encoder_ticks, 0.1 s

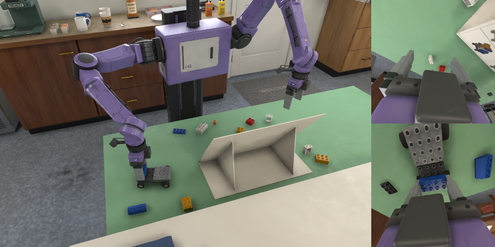R joints 111 68 50 98 -62 -81 -20, 492 -398 53, 1 0 -100, 93 -36 1, 63. L joints 158 14 -5 115 -4 -49 39, 448 320 162, 1 0 -100, 39 -92 0, 94. Torso joints 655. Base. Camera 1169 -444 787, -75 26 -62, 35 94 -3
3313,2827,2615,3158,1347,1126,1818,63,3845,2212,1991,3359,1997,1491,2487,94,655,0,0,2048

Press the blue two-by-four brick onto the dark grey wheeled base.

3291,2811,2610,3138,1347,1148,1808,51,3841,2209,1994,3355,1999,1487,2490,94,654,0,0,2048
